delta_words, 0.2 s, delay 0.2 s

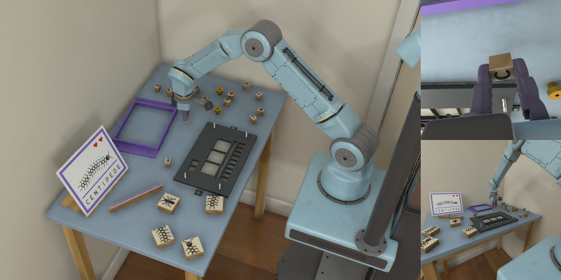R -88 1278 1354, 0 100 1, 19 -1 98, 23. Base. Camera 1331, 0 72 70, 100 0 0

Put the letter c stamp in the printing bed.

R right 76 up 30 near 39 tipnear 1 ccw 28 close 23 B500500500
